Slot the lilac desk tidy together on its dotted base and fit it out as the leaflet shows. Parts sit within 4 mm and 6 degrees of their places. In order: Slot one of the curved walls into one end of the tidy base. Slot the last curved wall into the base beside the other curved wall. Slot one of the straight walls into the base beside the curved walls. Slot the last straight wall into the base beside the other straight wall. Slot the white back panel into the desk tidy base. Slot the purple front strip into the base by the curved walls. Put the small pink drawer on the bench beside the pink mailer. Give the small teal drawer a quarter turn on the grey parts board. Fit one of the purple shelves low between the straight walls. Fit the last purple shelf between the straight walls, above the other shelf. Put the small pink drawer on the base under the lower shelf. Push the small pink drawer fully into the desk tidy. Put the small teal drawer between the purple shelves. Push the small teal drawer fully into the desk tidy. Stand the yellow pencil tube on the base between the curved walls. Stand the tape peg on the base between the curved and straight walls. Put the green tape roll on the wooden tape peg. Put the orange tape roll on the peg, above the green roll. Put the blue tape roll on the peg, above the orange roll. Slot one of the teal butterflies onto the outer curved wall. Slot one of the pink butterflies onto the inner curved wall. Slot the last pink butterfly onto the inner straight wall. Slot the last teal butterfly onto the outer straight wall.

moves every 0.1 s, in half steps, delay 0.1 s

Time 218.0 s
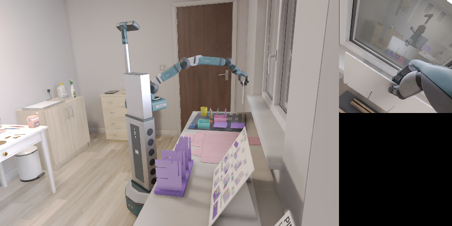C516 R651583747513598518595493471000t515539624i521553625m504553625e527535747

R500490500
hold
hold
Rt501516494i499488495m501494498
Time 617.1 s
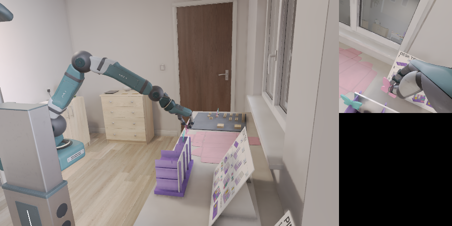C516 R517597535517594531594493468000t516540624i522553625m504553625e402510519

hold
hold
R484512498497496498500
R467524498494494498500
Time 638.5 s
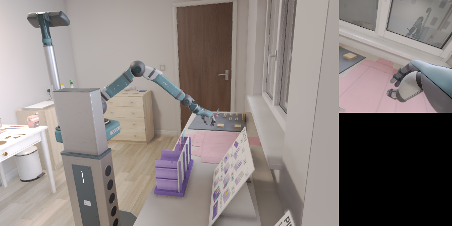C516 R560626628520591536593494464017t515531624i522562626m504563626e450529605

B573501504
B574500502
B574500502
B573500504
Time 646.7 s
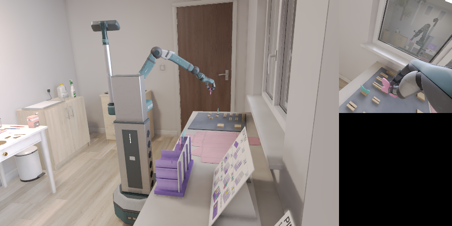C516 R584597768515594532597493476000t515539624i521552625m504553625e470510743

B469500500
B465500500
B461500500
B457500500
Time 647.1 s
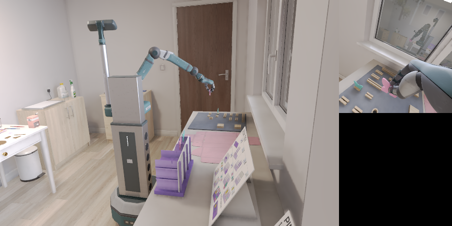C516 R581597755515594532597493476000t515539624i521552625m504553625e467510730

B454500500
B450500500
B446500500
B444500500
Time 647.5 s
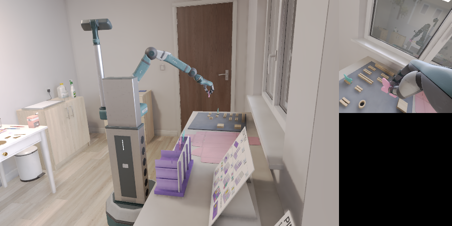C516 R576597736515594532597493476000t515539624i521552625m504553625e462510711

B441500500
B438500500
B435500501
B433500501
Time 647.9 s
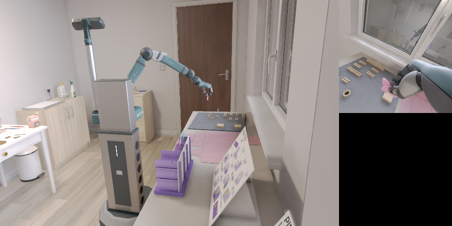C516 R569597711515594532597493476000t515539624i521552625m504553625e455510686

B431500500
B430500500
B428500500
B427500501
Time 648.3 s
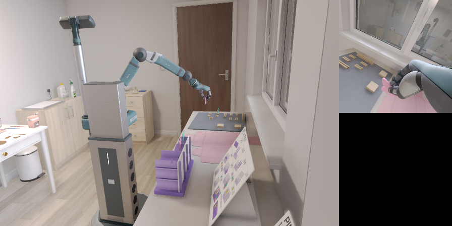C516 R561597682515594532597493476000t515539624i521552625m504553625e447510657

B426500501
B427500500
B425500500
B426500500
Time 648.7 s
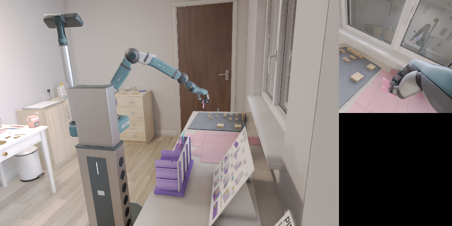C516 R552597651515594532597493476000t515539624i521552625m504553625e439510626

B425500500
B426500500
B428500501
B429500501
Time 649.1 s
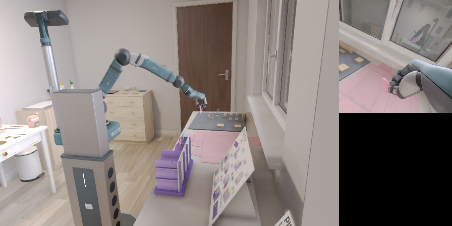C516 R544597619515594532597493476000t515539624i521552625m504553625e430510594

B430500500
B431500500
B433500500
B436500501
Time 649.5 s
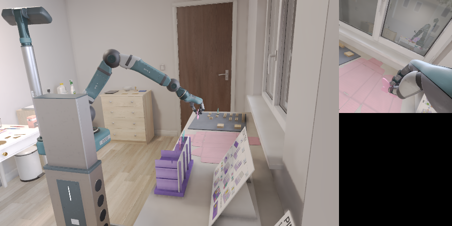C516 R536597589515594532597493476000t515539624i521552625m504553625e422510564

B438500501
B440500500
B443500500
B446500500
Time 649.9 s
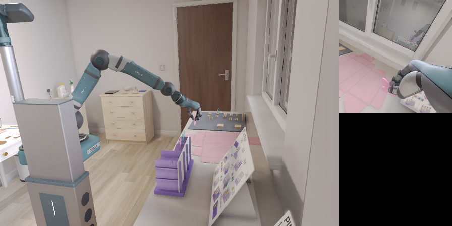C516 R529597562515594532597493476000t515539624i521552625m504553625e415510537

B450500500
B453500500
B456500500
B460500500
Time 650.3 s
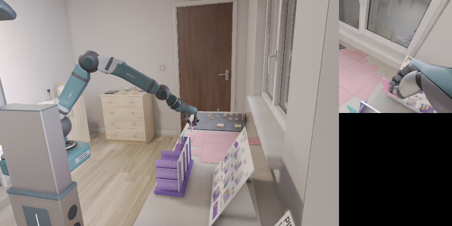C516 R523597541515594532597493476000t515539624i521552625m504553625e409510515

B465500500
B469500501
B473500501
B477500500
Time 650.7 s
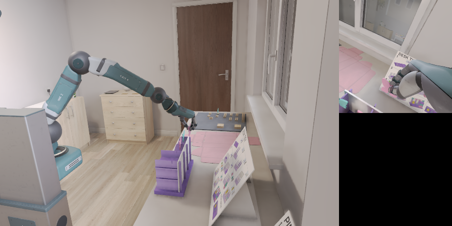C516 R519597525515594532597493476000t515539624i521552625m504553625e405510500

B481500500
B486500500
Ri500494498m500496498 B491500500
B495500500
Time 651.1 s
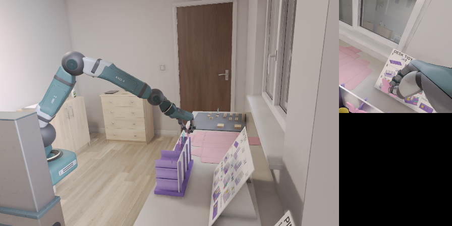C516 R517597517515594532597493476000t515539624i521552625m504553625e403510492

hold
hold
hold
R479510495
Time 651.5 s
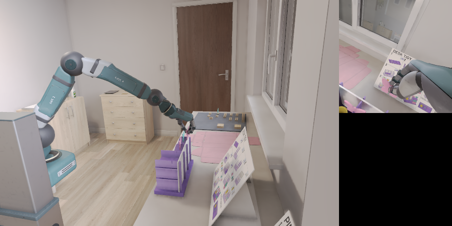C516 R516597516515594532597493476000t515539624i522553625m504553624e403510490

R455522490501502498500
R439534486
R434544485503502500500
R455548490
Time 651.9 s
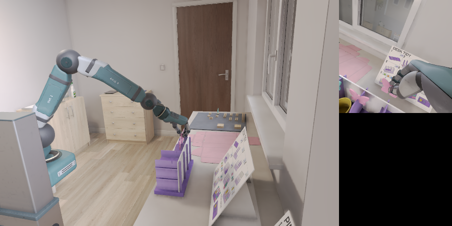C516 R508602514516593532597492475000t515539624i522552625m504553624e398508490

R480546498
R494530501
R498510499
hold
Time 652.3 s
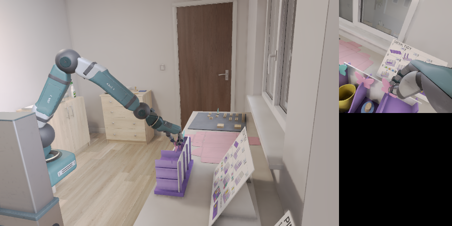C516 R502610513516593533596492474000t515539624i522552625m504553624e398508490

R500498500500500500500
R502500501
R500506500
R498510499501500498500
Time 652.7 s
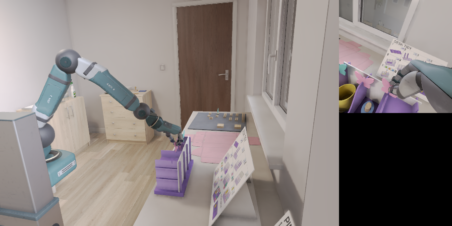C516 R502610513516593533596492474000t515539624i522552625m504553624e399508490

R498512499
R500510500
R500510500
R500512500
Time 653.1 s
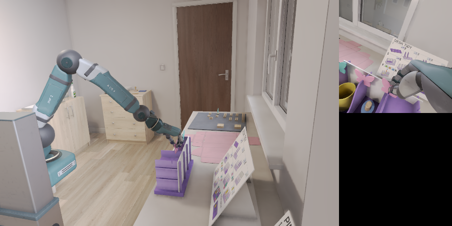C516 R502613513517593533596492474000t515539624i522552625m504553624e400509490

R500512500501500498500
R500510500
R500510500
R500512500
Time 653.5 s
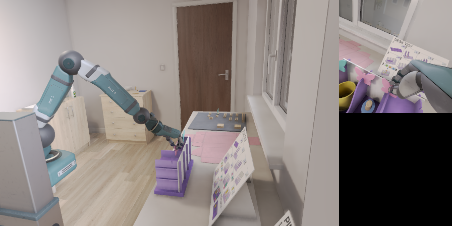C516 R502615513517593533596491474000t515539624i522552625m504553624e401509490

R500512500
R498510499
R498504499501500498500
hold
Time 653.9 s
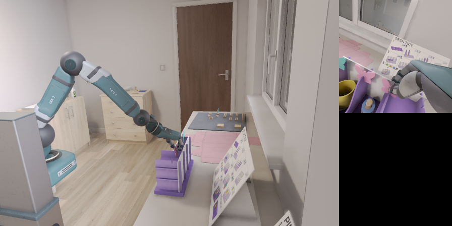C516 R502617513518593533596491474000t515539624i522553625m504553624e403510490

R500500500500500500500
hold
Rt501505498i499496498m500498498
Rt500501500i500499500m500499500
Rt500498500i500502500m500502500
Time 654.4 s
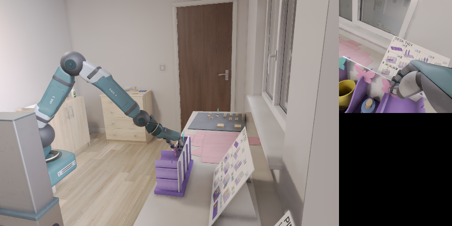C516 R502618513518593533596491474000t515539624i522553625m504553624e403510490

Rt500497500i500504500m500504500
Rt500494500i500509500m500507500
Rt500494500m500506501
Rt500497500i500505500m500504501
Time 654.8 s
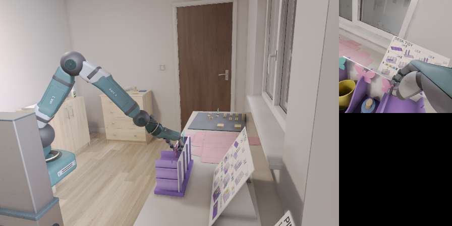C516 R502618513518593533596491474007t515535624i521557625m504557624e403510490

hold
Rm500501500
hold
R500494500
R500478500
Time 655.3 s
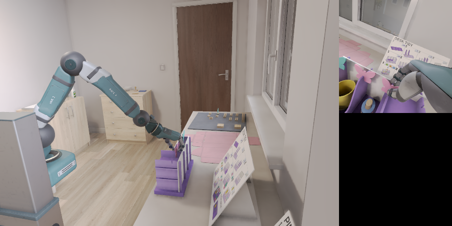C516 R502618513518593533596491474015t515532624i521562625m504561625e403510490

R500464500
R500460500
R500466500
R500482500
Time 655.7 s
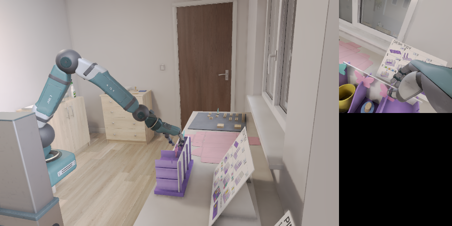C516 R502610513518593533596491474015t515532624i521562625m504561625e399508490

hold
hold
R520488497502502501500t500499500m500501500
R542478493502504501500
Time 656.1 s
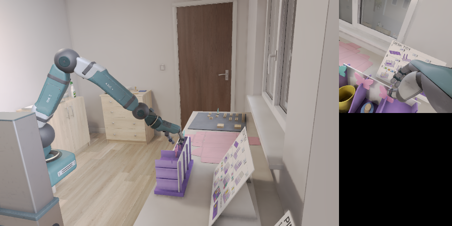C516 R502609513518593533596491474015t515532624i521562625m504561625e397507489

R569484485502506501500m500501500
R593496480503508500500
R602506477504510501500
R601516476504510501500
